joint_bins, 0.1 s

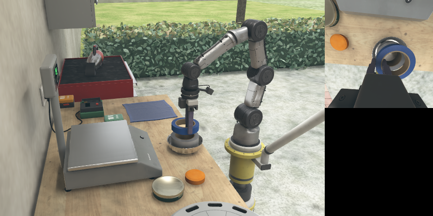R joints -9 -11 20 113 0 58 9, 280 46 112, 0 0 -100, 0 -100 0, 18. Camera 626 1058 659, -21 -89 -39, -97 23 0

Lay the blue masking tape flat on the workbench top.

128 128 128 128 128 128 128 0
